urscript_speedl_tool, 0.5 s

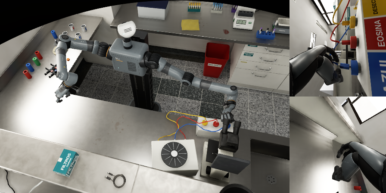R -687 1225 871, -23 95 19, -79 -7 -60, 15, tips 17 24 108, 26 68 109, 6 44 75, -13 40 67. L 514 1336 676, 20 41 -89, 81 44 38, 12, tips 18 -27 107, 26 -65 109, 6 -44 75, -13 -41 66. Base. Camera 1520, -5 82 57, 100 7 0

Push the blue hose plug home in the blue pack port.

speedl(in_tool([0.000, 0.000, 0.000, 0.00, 0.00, 0.00]), a=5) # right
rq_move(214) # right
set_thumb([0.000, 0.000, 0.000]) # right
set_index([0.000, 0.000, 0.000]) # right
set_middle([0.000, 0.000, 0.000]) # right
set_ring([0.000, 0.000, 0.000]) # right
speedl(in_tool([0.001, -0.001, 0.000, 0.00, 0.00, 0.00]), a=5) # left
rq_move(248) # left
set_thumb([-0.001, -0.005, 0.000]) # left
set_index([-0.001, 0.014, 0.000]) # left
set_middle([0.000, 0.000, 0.000]) # left
set_ring([0.000, 0.000, 0.000]) # left
set_base([0.000, 0.000, 0.000])
